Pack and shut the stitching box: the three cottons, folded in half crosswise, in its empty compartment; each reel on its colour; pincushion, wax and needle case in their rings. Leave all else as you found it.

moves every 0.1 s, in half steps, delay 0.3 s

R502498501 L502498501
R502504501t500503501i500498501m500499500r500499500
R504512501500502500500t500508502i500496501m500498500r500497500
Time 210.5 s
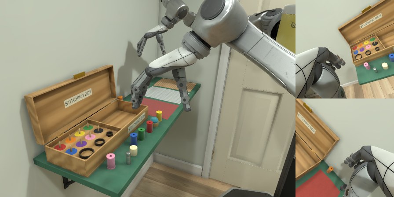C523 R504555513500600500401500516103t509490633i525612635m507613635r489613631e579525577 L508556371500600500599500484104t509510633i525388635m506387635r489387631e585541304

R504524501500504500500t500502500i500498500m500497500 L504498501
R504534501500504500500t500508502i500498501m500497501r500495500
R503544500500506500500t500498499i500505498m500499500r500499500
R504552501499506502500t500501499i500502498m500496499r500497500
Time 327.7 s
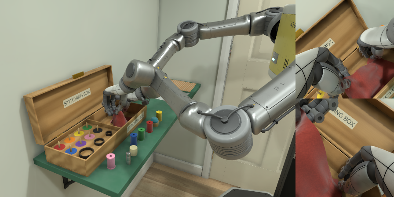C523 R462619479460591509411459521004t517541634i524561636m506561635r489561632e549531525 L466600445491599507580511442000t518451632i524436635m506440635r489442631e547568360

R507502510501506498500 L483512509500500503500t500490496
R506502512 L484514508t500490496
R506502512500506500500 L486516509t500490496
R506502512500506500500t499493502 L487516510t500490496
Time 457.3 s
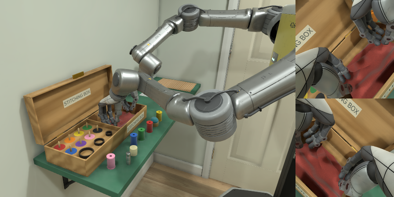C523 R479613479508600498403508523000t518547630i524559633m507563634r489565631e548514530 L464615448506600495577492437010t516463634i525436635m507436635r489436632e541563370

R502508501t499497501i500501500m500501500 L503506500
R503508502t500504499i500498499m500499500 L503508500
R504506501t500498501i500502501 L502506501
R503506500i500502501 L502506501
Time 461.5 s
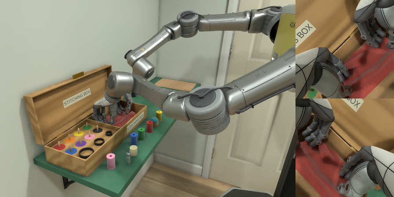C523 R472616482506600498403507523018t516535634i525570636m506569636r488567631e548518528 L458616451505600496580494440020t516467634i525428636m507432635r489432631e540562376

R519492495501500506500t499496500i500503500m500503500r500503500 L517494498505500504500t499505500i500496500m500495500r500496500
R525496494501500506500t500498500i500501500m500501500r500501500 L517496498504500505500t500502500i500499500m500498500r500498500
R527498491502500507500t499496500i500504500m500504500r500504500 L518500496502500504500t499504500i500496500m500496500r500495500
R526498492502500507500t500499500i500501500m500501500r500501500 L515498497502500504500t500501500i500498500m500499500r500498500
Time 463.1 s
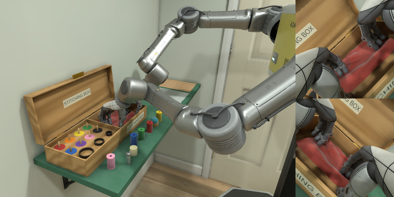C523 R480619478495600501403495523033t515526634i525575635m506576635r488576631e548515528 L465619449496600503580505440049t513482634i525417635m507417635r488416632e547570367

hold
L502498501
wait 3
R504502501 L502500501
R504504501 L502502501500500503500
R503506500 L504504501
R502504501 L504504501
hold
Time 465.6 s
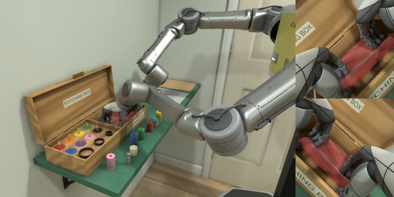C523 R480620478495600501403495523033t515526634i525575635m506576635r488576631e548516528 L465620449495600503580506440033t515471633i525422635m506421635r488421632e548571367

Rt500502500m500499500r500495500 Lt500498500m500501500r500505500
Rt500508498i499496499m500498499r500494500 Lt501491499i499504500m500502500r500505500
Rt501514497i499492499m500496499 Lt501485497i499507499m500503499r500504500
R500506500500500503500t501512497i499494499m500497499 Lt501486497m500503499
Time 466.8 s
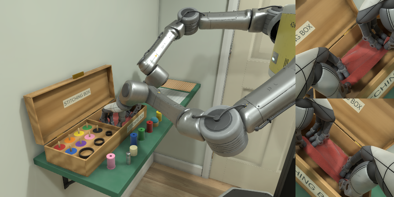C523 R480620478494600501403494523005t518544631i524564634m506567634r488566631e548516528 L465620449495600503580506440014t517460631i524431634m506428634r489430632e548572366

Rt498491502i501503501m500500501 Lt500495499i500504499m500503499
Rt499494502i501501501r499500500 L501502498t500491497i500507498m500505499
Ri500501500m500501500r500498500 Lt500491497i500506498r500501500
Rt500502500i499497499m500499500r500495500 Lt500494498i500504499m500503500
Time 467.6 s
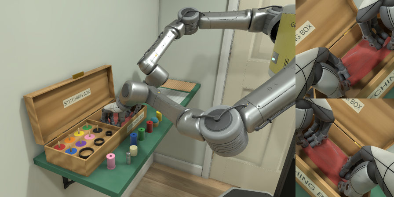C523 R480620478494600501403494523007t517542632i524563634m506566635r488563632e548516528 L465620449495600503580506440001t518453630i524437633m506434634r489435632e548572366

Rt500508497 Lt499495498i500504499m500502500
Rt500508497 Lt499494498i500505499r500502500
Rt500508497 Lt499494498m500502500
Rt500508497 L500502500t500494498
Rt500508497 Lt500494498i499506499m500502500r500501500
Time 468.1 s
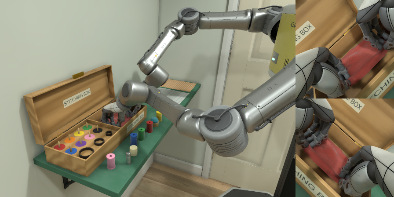C523 R480620478494600501403494523000t518546631i524561634m507564634r488560631e548516528 L465620449495600503580506440000t518453631i524437634m506437634r489438632e548572366

Rt500508497 Lt500493498
Rt500508497i500494498 L501502498t500493497i499506498r500501500
Rt500508497 Lt500491497i499507498m500502500r500502500
Rt500508497 Lt500491497
Rt500508497 Lt500491497m500502499
Rt500508497 Lt500491497m500503499
Rt500508497 Lt500491496
Rt500508497 Lt500491496i499508497r500501500
Rt500508497 Lt500490496
Rt500508497 L501502498t500490496
R502496501t500508497 L501498498t500490496
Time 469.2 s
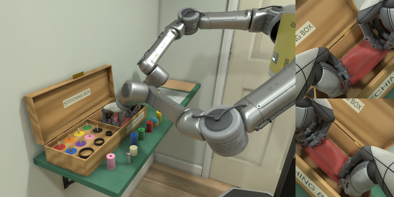C523 R480620478494600501403494523000t518546631i525561634m507564634r488560631e548516528 L465620449495600504580506440000t518453632i524438635m507439634r489442632e548572366

R500490503t500508497e498492496 L500492500500500500500t500490496e492490501
R500482503t500508497 L499480502t500490496
R499472502500500503500t500508497r500499500 L499470502t500491497
R498466503t500508497 L498464503502500501500t500491497
R496464505500500503500t500508497 L496462505502500504500t500491496
R494464505500500503500t500508497 L494464505t500491496
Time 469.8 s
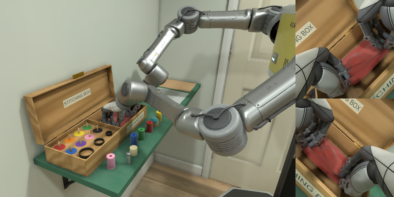C523 R480618479494600501403494523000t518546631i525561634m507564634r488560631e548513528 L465618449495600504580506440000t518453632i524438635m507439634r489442632e546570365

R491464506502500504500t500508497 L492464507503500502500t500491496
R490464507502500504500t500508497m500496499 L490464507503500502500t500491496
R490464507501500506500t500508497 L488464506504500505500t500491496
R488464509501500506500t500508497 L488464506504500505500t500491496
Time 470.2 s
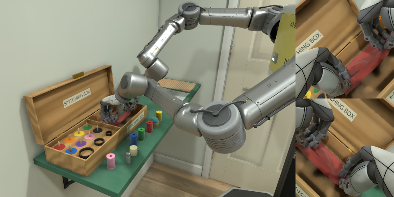C523 R478611479492600502403492523000t518546631i525561634m507564634r488559631e548508529 L463611449493600505580508440000t518453632i524438635m507439634r489442632e545567365

R488466509502500507500t500509497 L490466507504500505500t500491496
R490466507502500507500t500509497 L488466509504500505500t500491497
R490466507501500506500t500509497 L487466507504500505500t500491497
R490466507501500506500t500509497i499493498 L488464506504500505500t500491497
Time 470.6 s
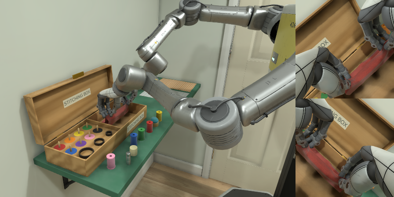C523 R475603481488599503403488523000t518546632i525561634m507563635r488559631e549504530 L460603451490599508580512441000t518453632i524438635m507439634r489442632e543565366

R490466507502500507500t500509497r500499500 L491464506504500505500t500491496
R490464507501500508500t500509497 L491464506505500506500t500491496
R491464506501500508500t500509496m499496498 L491464506505500506500t500491496
R491466506502500507500t500509496i499492497 L491464506504500508500t500491496
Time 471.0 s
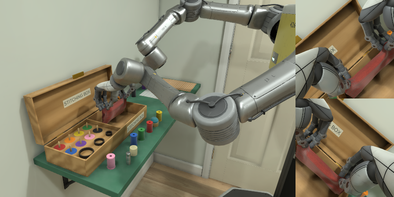C523 R472597482483599504404483522000t518546632i525561634m507563635r488559631e550500531 L457596452487599510579517441000t518453632i524438635m507439634r489442632e542562366

R491466506502500507500t500509496 L490464503502500507500t500491496
R494468505501500506500t500510497 L493470502504500505500t500491496
R496474505501500506500t500510497 L495474504t500491496
R498482503t500510497 L498482503503500502500t500491496
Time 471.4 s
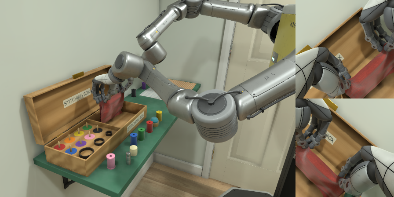C523 R469589483478597505405477522000t518546632i525561634m506563635r488558631e550496532 L454589454482597514578523442000t518453632i524438635m507439634r489442632e541561367

R499488502500500503500t500510496m500495498r500499500 L499488502t500491497
Rt500510496 L500494500500500503500t500491497
R502496501t500510496 Lt500491497
Rt500510496 Lt500491496
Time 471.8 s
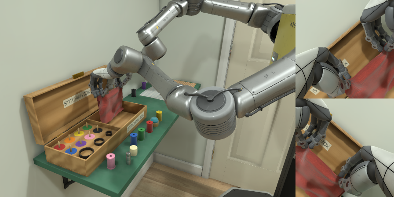C523 R467585484475597505406474522000t518546632i525561635m506564635r488558631e551494532 L453585454480597516578525442000t518453632i524438635m507439634r489442632e540560367

Rt500510496 Lt500491496
Rt500510496 Lt500491496
Rt500510496 Lt500491496m500502499
Rt500510496 Lt500491496
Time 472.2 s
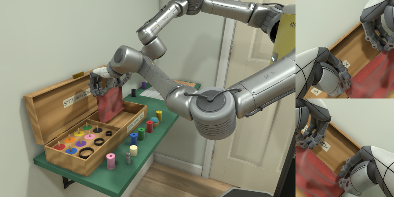C523 R467584484474597505406474522000t518547632i525561635m506564635r488558631e551493532 L452584454479597516577526442000t518452632i524438635m507439634r489442632e540560367

Rt500510496 Lt500491496
Rt500510496 Lt500491497
Rt500510496 Lt500491497
Rt500510496 Lt500491496
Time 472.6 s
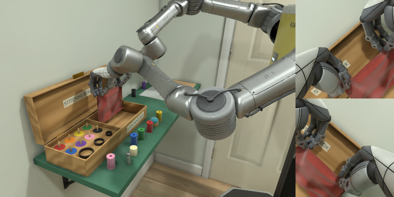C523 R467584484474597506406474522000t518547632i525561635m506564635r488558631e551493532 L452584454479597516577526442000t518452632i524438635m507439634r489442632e540560367

Rt500510496 Lt500491496
Rt500510496 Lt500491496
Rt500510496 Lt500491496
Rt500510496 Lt500491496
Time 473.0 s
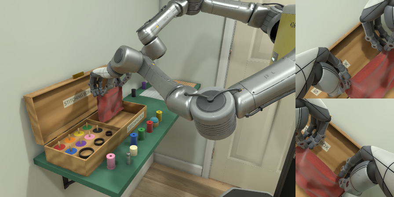C523 R467584484474597506406474522000t518547632i525561635m506564635r488558631e551493532 L452584454479597516577526442000t518452632i524438635m507439634r489442632e540560367

Rt500510496 Lt500491496
Rt500510496 Lt500491497
Rt500510496 Lt500491497
Rt500510496 Lt500491496
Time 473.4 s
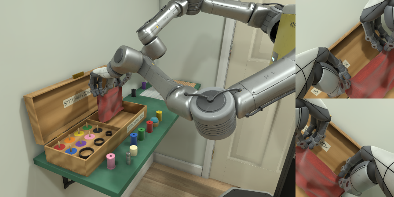C523 R467584484475597506406474522000t518547632i525561635m506564635r488558631e551493532 L452584454479597516577526442000t518452632i524438635m507439634r489442632e540560367

Rt500510496 Lt500491496
Rt500510496 Lt500491496
Rt500510496 Lt500491496
Rt500510496 Lt500491496
Rt500510496 Lt500491496
Rt500510496 Lt500491496
Rt500510496 Lt500491497
Rt500510496 Lt500491497
Rt500510496 Lt500491497
Rt500510496 Lt500491496
R499498502500500503500t500510496 L499498502502500501500t500491496
R496500502501500506500t500510496 L496498502503500502500t500491496
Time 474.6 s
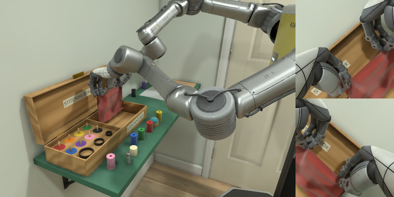C523 R467584484474597505406474522000t518547632i525561635m506564635r488558631e551493532 L452584454479597516577526442000t518452632i524438635m507439634r489442632e540560367

R492500504502500507500t500510496 L492500504505500506500t500491496
R488500506503500510500t500510496 L489502504506500509500t500491496
R487502507503500512500t500510496 L486502505507500510500t500491496
R484504508503500512500t500510496 L485502506507500510500t500491496
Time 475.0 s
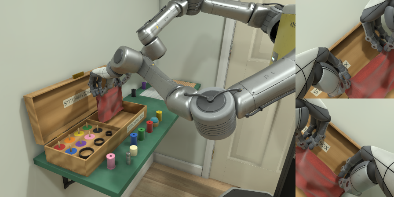C523 R466584484472596506407472522000t518547632i525561635m506564635r488557631e551494532 L451584455478596517577528443000t518452632i524438635m507439634r489442632e541561367

R484504508503500512500t500510496 L484504505507500510500t500491496
R485506506503502512500t500510496 L486506505507500510500t500491496
R491510506503500510500t500510496 L490512503t500491496
R495514504501500506500t500510496 L495514504504500505500t500491497
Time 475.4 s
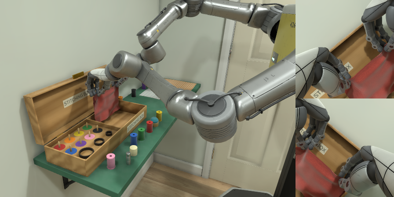C523 R462585486465593508409464521000t518547632i525561635m506564635r488557631e550497531 L447585456471593522575536444000t518452632i524438635m507440634r489442632e542564369

R498516503499500504500t500510496 L498512503t500491497
R500512503500500503500t500510496 L499512502t500491496
R500508503t500510496 L502508501502500501500t500491496
R502504501t500510496 L503504500t500491496
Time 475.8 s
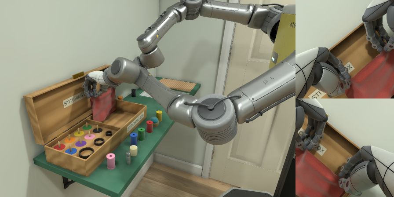C523 R459588487460591509411459521000t518547632i525561635m506564635r488557631e549500530 L445588457467591525573541445000t518452632i524438635m507440634r489442632e543566370

R507502498t500510496 L506502499t500491496
R511502496t500510496 L510502497498500499500t500491496
R516504495500500497500t500510496 L516504495t500491496
R520508493498500496500t500510496 L520506493497500498500t500491496e501498488
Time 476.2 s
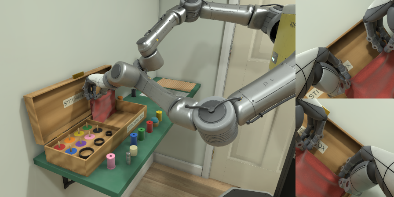C523 R459590487459591510412458521000t518547632i525561635m506564635r488557631e549501530 L444590457467591526573542446000t518452632i524438635m507439634r489442632e544568370

R523510490498500496500t500510496 L523510490495500496500t500491497
R523514490499500494500t500510496 L523512490496500495500t500491497
R522518491t500510496 L523518493498500496500t500491496
R520520493498500496500t500510496 L520520493498500496500t500491496
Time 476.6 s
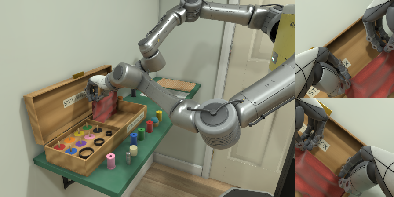C523 R462592486460591509411460521000t518547632i525561635m506564635r488557631e549502530 L447591455468592524573540445000t518452632i524438635m507440634r489442632e545568367

R520520493499500494500t500510496 L519522492498500496500t500491496
R520520493499500494500t500510496 L519520492498500496500t500491496
R520520493t500510496 L520520493495500496500t500491496
R520520493498500496500t500510496 L520520493495500496500t500491496
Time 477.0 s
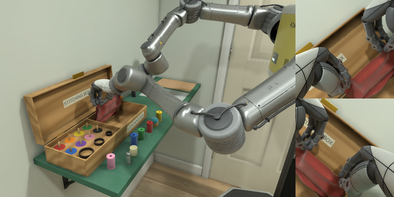C523 R466596484464593508410463521000t518547632i525561635m506564635r488557631e549504529 L452596453471593523574537444000t518452632i524438635m507440634r489442632e547570365

R520520493499500494500t500510496 L520518493496500495500t500491496
R520520493499500494500t500510496 L520518493496500495500t500491497
R522520491499500494500t500510496 L522520491496500495500t500491497
R522520491499500494500t500510496 L522520491t500491496
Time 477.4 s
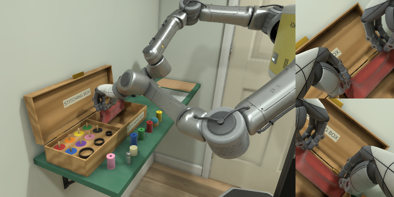C523 R470601482467594507408466521000t518547632i525561635m506564635r488557631e548506529 L456601451473594520575534444000t518452632i524438635m507440634r489442632e549572363

R520518493499500494500t500510496 L520520493498500496500t500491496
R520518493498500493500t500510496 L520518493496500495500t500491496
R522518491498500493500t500510496 L520518493495500494500t500491496
R522518491499500494500t500510496 L522518491494500495500t500491496
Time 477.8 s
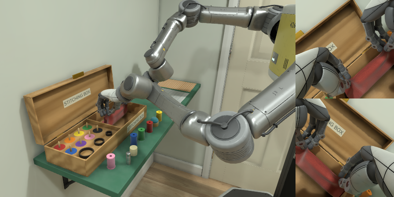C523 R474605480471595507407470521000t518547632i525561635m506564635r488557631e548508528 L460605449476595518577530443000t518452632i524438635m507439634r489442632e551574361

R522518491499500494500t500510496 L522518491495500496500t500491496
R520518493498500493500t500510496 L522516491496500495500t500491496
R518514493t500510496 L518514493496502495500t500491497
R515510497498500496500t500510496 L514512495t500491497
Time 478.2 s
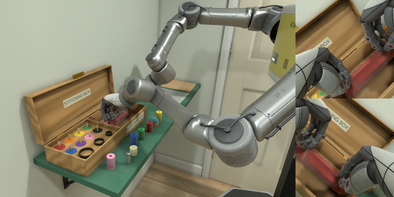C523 R479610478475597506406474522000t518547632i525561635m506564635r488557631e548510527 L464610448480597515578525442000t518452632i524438635m507440634r489442632e553575359

R511506498t500510496 L511508496498500496500t500491496
R508504499500500497500t500510496 L508502499t500491496
Rt500510496 L504498501t500491496
Rt500510496 Lt500491496
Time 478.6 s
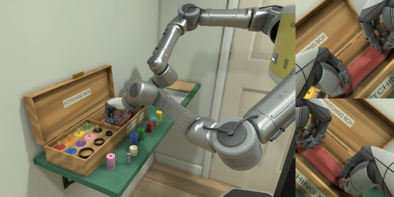C523 R482613476479598505405478522000t518546632i525561635m506564635r488557631e548512527 L467613446483598513578522441000t518452632i524438635m507439634r489442632e554576358

Rt500510496 Lt500491496
Rt500510496 Lt500491496
Rt500510496 Lt500491496
Rt500510496 Lt500491496
Rt500510496 Lt500491497
Rt500510496 Lt500491497
Rt500510496 Lt500491496
Rt500510496 Lt500491496
Rt500510496 Lt500491496
Rt500510496 Lt500491496
R503500502500500497500t500510496 L504500501498500499500t500491496
R504502501499500494500t500510496 L506504499495500496500t500491496
R506504499498500493500t500510496 L506506499495500494500t500491496
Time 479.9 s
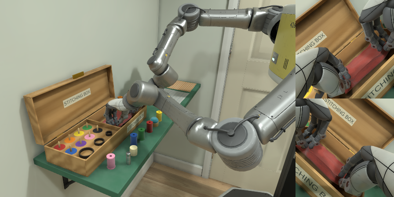C523 R483613476480598505405479522000t518546632i525561635m506564635r488557631e548512527 L468613446484598513578521441000t518452632i524438635m507440634r489442632e554576358

R506506499496500492500t500509496 L506506499493500492500t500492497
R506504499498500493500t500508497i498493498 L506502499t500493498i499508498
Rt500508497m500496499 Lt500493498i499507498
Rt500505498i499494498r500501500 L503498500t500495498i500506498m500501500
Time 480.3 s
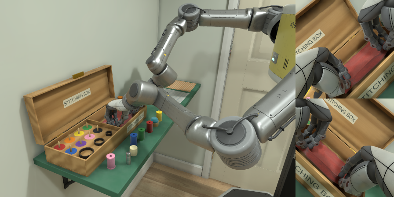C523 R483615476485599503404484522000t518546632i525561635m506564635r488557631e548512527 L469615445488599509579515441000t518452632i524438635m507440634r489442632e553575359

Rt499499500i500498499m500499500r500504500 Lt499502500i500502499m500499501r500497500
Rt499493501i500502500m500501500r500506500 Lt498509502i500499500m500497501r500494500
Rt498492502i500503501r500506500 Lt498510503i500497501m500497501
Rt499493502i500504501 Lt499508502
Rm500501500 Lt500503500i500499500
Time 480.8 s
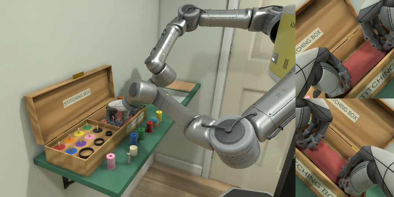C523 R484615475486599503404486522001t518544633i525560635m506563635r488560631e548512527 L469615445488599509579514441000t518454632i525439635m507439635r489440632e552574359

Rt499496500i500503500m500503500r500503500 Lt499503500i500497500m500497500r500497500
Rt499495500
hold
Li500501500m500501500
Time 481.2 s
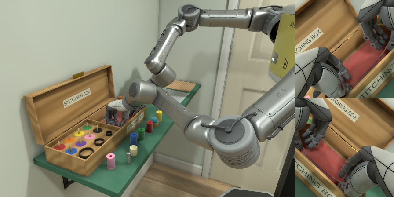C523 R483615476486599503404486522010t516538634i524564635m506564635r488565631e548512527 L469615445488599509579514441011t516463634i525436635m507436635r489436632e552574359

Rt499491500i500503500m500503500r500503500 Lt500503500i500498500m500497500r500497500
Rt498490500 Li500497500
hold
Rt499492501
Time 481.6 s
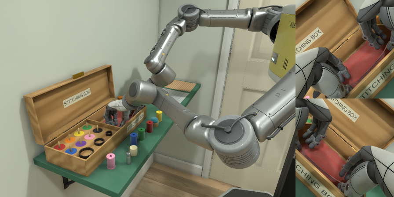C523 R483615476486599503404486522015t516536634i525567635m506567635r488568631e548512527 L469615445488599509579514441016t516466635i525433636m507433635r489432632e552574359

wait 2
R507496500t499495501 L504494501
R508492499 L504488501
R508484499 L506480499
R510476497t500498501 L507474498
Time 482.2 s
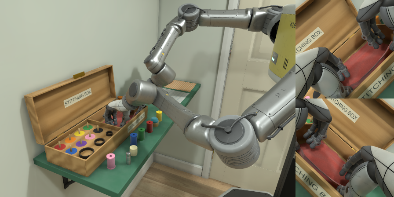C523 R483615476486599503404486523023t515530634i525569635m506569635r488570631e548512527 L469615445488599509579514441021t515468635i525431636m507431635r489430632e552574359

R508468499 L508468499
R504464501t500500501 L504466501
R503462502t501503500 L503462502498500499500
R500462503t501504499 L502462504
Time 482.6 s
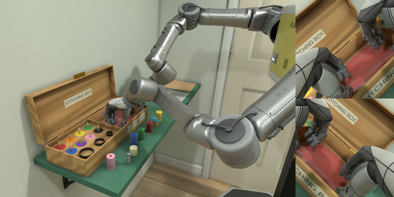C523 R484611475486599503404486522025t515528635i525569635m506569635r488570631e548509528 L470611445488599509579515441021t515468635i525431636m507431635r489430632e552573357

R501462506 L501462506
R502462507t500502499 L501462506e483476502
R502466507 L501464506
R502472507 L502470507
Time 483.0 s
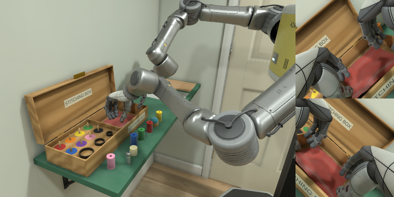C523 R484604476486599503404485522022t515530635i525569635m506569635r488570631e549503530 L470604445489599508579514441021t515468635i525431636m507431635r489430632e549569357

R501478506 L502480507
R502484504 L501486506
L500490503
R502496501
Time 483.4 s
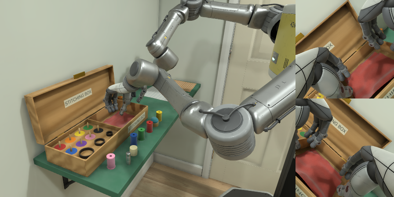C523 R484597477486599503404485522021t515532634i525569635m506569635r488570631e550498532 L470597446489599508579514441021t515468635i525431636m507431635r489430632e547566357

R502498501
hold
hold
hold
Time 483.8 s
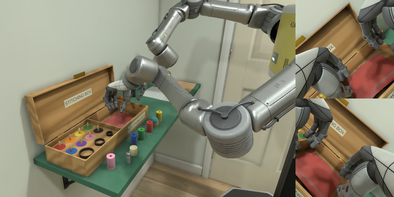C523 R484596477486599503404485522021t515532634i525569635m506569635r488570631e550498532 L470596447489599508579514441021t515468635i525431636m507431635r489430632e547565357

B501502499
B504510493
B510524483
B517537473
B521546466
B523550464
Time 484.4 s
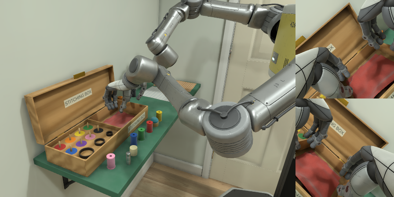C523 R484596478486599503404485524021t515532634i525569635m506569635r488570631e550498530 L469596448489599508578514439021t515468635i525431636m507431635r489430632e542565355

L503498500 B522548466
B518541470
B512529478
B506515489
